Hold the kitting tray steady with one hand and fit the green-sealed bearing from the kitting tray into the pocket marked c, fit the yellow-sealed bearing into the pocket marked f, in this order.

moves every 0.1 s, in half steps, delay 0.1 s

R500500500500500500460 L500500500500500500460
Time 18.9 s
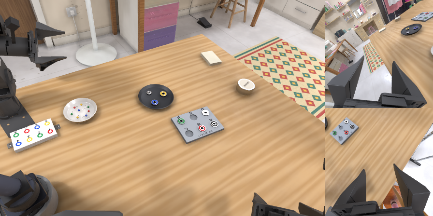C548 R557599289516582555598491484075 L432599403592522533514559420075

R500496513501490493460 L515510494498506510500
R500490536500472482460 L537522484498514526500
R496486558502454472461 L563526474501530542500
R492482576505436466500 L586520467510544555500
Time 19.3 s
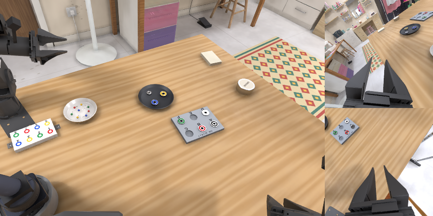C548 R556599290515582556599490488015 L434600402592525529508560420035

R496478581508428462500 L597516466518554561500
R500476579510426459500 L596516469526562563500
R498478575512424458500 L595512474536564562500
R493482573514422457500 L595514471540564560500
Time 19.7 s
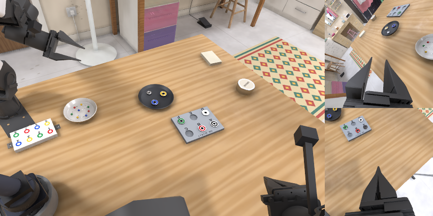C548 R554599300507580559596479517000 L449600394589545504470565431035

R490486573515420459500 L596520464542566560500
R488488573517420458500 L595524462543566557500
R488490573517420458500 L594524463548568554500
R488490573519420459500 L591522462552568550500
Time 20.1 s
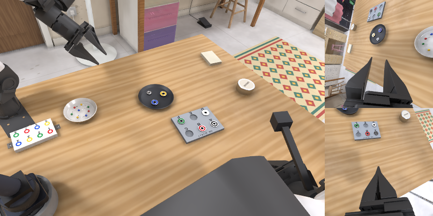C548 R553599308498578563581465546000 L465600387575564485435566462035

R485490571520420460500 L590522461555570546500
R481492568521420462500 L587522455556572543500
R476496564520420465500 L585522454559574540500
R470502560520422469500 L579522453561574536500
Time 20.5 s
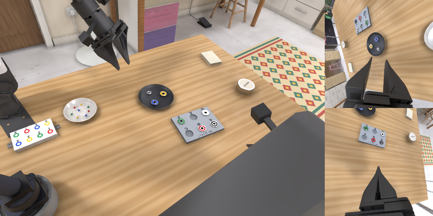C548 R551599316490576564559453565000 L479600380559578479420560498035

R467506558521422471500 L576522450562576533500
R467512558521422471500 L573524449565576530500
R467514558524422472500 L574526447566578527500
R468516557526422471500 L574528447566580523500
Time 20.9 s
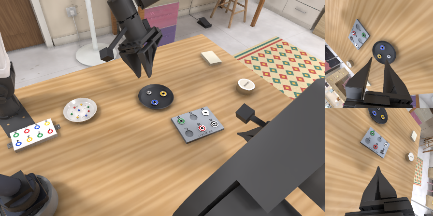C548 R548601326478573564524440577000 L496601369542589484423545546035

R471518558527424470500 L576532446566578520500
R474522558530426471500 L580534446567578513500
R479528560532430470500 L589540445564574506500
R484536562533434472500 L598544445559570497500
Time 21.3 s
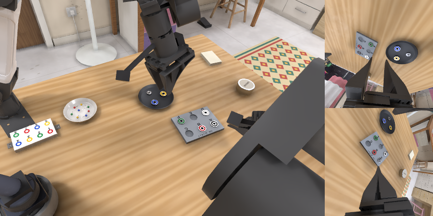C548 R546603333468571562494433574000 L508603360536593494442527577035

R488540556530444476500 L580558459550560497500
R490540546528454479500 L546572481542548503500
R490536534523464484500 L520572499534536505500
R491526527519474488500 L508560512526526507500
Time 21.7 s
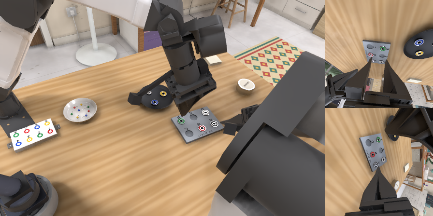C548 R544609341460569560467428561000 L519610349536593504471507595035

R496516522516480492500 L506544515
hold
hold
hold
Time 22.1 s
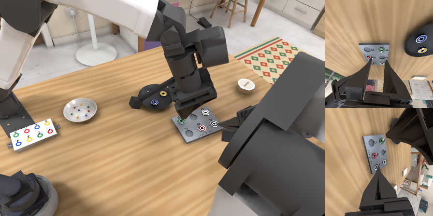C548 R543612341458568560460427556000 L520613350537593508477500597035

hold
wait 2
R498516530510490497500 L499538507505486506500
R495532543512484494500 L503548510503470505500
R491550547512482494500 L507560514503456505500
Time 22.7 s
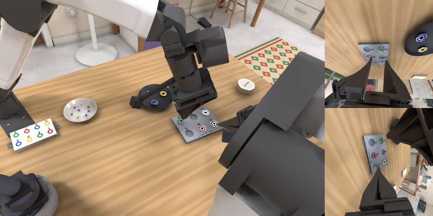C548 R543612342458568560459427555000 L521613350537592509478500598035

R486562543509482495500 L510568515503448505500
R481564525504486500500 L511566512504454503500
R482560509502490504500 L512558510
R486550503502494504500 L513542507504476498500
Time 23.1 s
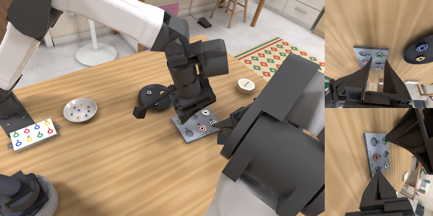C548 R542618345455568558455427551000 L520619351533593514465498594035

R488542499 L514532506
R489542492496498502500
R494544488491498500500 L505530504
R497546481487498497500 L502528504503494501500
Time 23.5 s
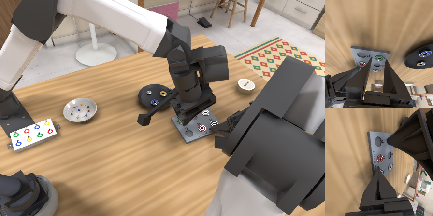C548 R541623346455568557454427551000 L522622352532593518455498589035

R501554475484500495500
R502562470481500494500
R503568467478500493500
R503570467
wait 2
L499524507505502502500
L500524509506508504500
L496530509507510505500
L494534510508510507465
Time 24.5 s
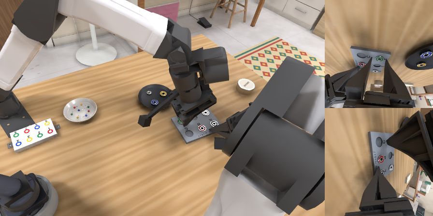C548 R542624345455569557454427551000 L522623352532593518455498589035

L493536508
hold
hold
hold
hold
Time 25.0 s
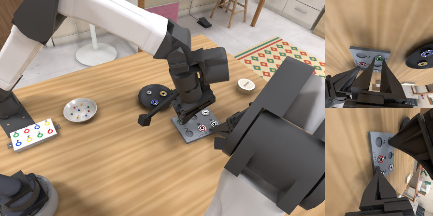C548 R542624345455569557454427551000 L522623352533593518457497590021

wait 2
L486506503497516508500
L483480497492528511500
L480476492488540515500
L481476485485548519500
L482478469485554519500
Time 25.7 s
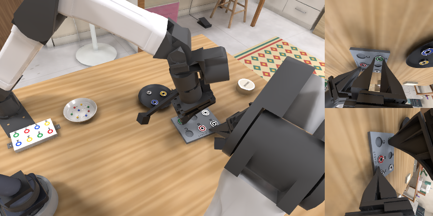C548 R542624345455569557454427551000 L522622352533593515463498593021

L489490452485558519500
L494506445488558520500
L499518445489556519500
L510520441492552515500
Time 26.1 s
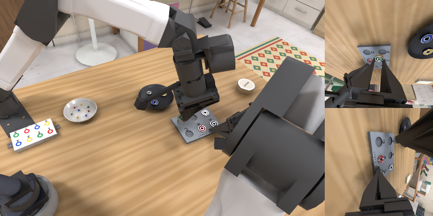C548 R542624346455569557454427551000 L522616349532595505481501598021

L518516443493546508500
L522510455494534501500
L519506470495524496500
hold
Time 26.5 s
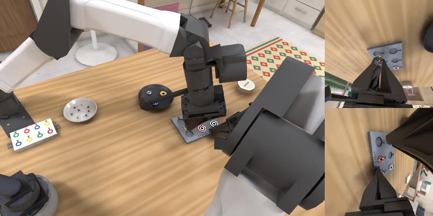C548 R542624346455569557454427551000 L526617342529596496503504600021

L505508493496510497500
hold
hold
hold
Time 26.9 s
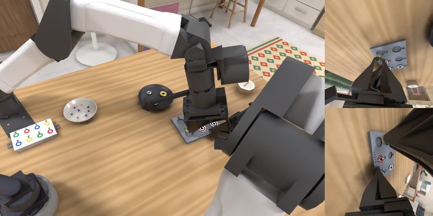C548 R542624345455568557454427551000 L527617341530595494508504600021

hold
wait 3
L500518496500508500500
L498526496501512502500
L499530498503512501500
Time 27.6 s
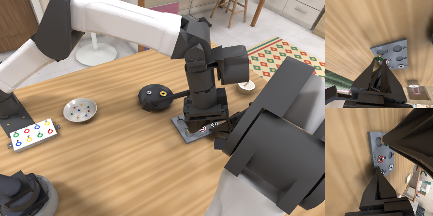C548 R542624345455568557454427551000 L527617340530595493508505600021

L499528498503512501500
hold
hold
hold
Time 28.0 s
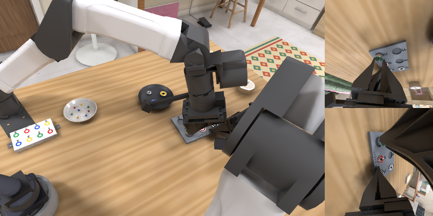C548 R542624346455568557454427551000 L527620341529595493511503599021

hold
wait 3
L498526496499504503500
L495536496498504505500
L495540496
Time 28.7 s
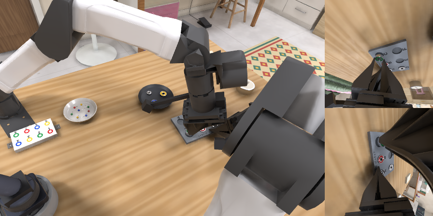C548 R542624346455568557454427551000 L527620341530595493512503599021

L495540496
L500542496499504507500
L503544496
L510542497500504504500
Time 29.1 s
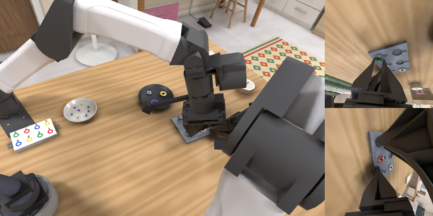C548 R542624346455568557455427551000 L527621341530595493512503599021

L517536498500504500500
L523524493498502492500
L524512490497500486500
L519514493496496484500
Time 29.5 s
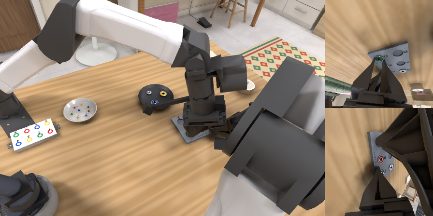C548 R542624346455568557455427551000 L527622341529595493512503599021

L510522497496492484500
L491542500498488492500
L474560502499484503500
L470564502500486509500
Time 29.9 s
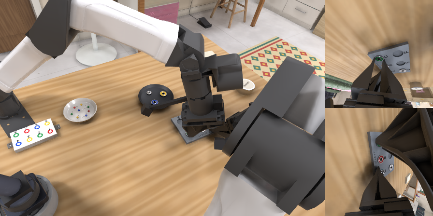C548 R542624346455568557455427551000 L527623341534594493512503599021

L470564502
hold
hold
L479544502500498513514
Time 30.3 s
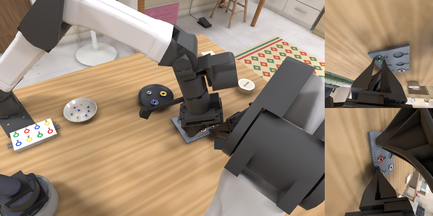C548 R542624346455568557455427551000 L527623341537593494508504600021

L485526501500500509500
L489518501501502506500
L492512502503502505500
L495508503502502504500
L496500502503500501500
L490484503505496504500
L483464506505490506500
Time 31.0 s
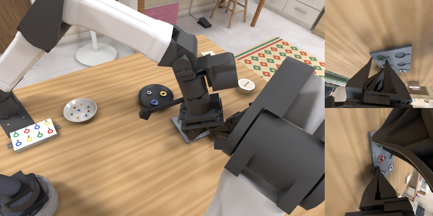C548 R542624346455568557455427551000 L527622340538592493508504600035

L481442523505482504500
L483424545504476500500
L480426571504478495500
L472432595505480493500
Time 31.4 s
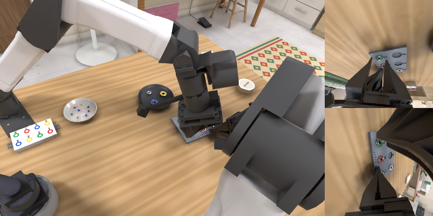C548 R542624346455568557455427551000 L525620342534594496503503600035

L467436616504478491500
L455452622504478494500
L453468619502480495500
L454480611500484496500
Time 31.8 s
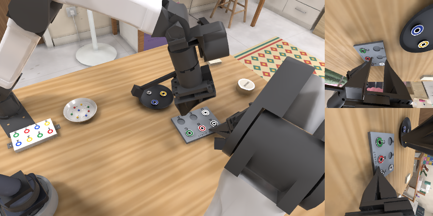C548 R542624346455568557455427551000 L521614355536593500494503600035

L453490610500484496500
L455494609499482494500
L462502593501480493500
L471510575504478494500
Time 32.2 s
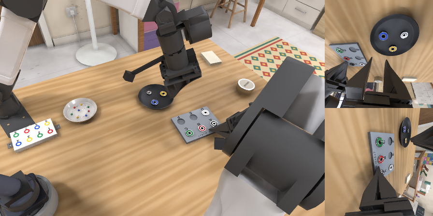C548 R542624346455568557455427551000 L514615371533594504482502598035

L483522545503484496500
L489534523503490501500
L494534510501494502500
L496532505
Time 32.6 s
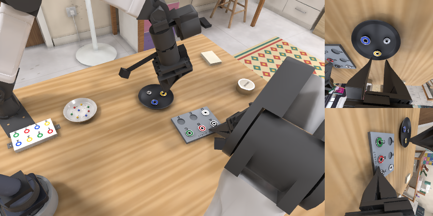C548 R542624346455568557455427551000 L509619381532595507474502597035

L497528504501496502500
hold
hold
hold
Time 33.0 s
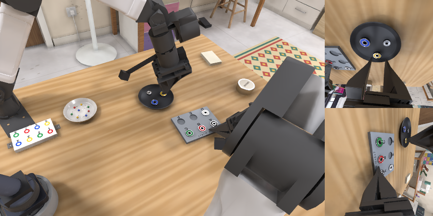C548 R542624346455568557455427551000 L508621381532595507474502597035

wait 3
L500522496497504504500
L503528492495512503500
L503532489493516504500
L503536489
L504534491
L504530494
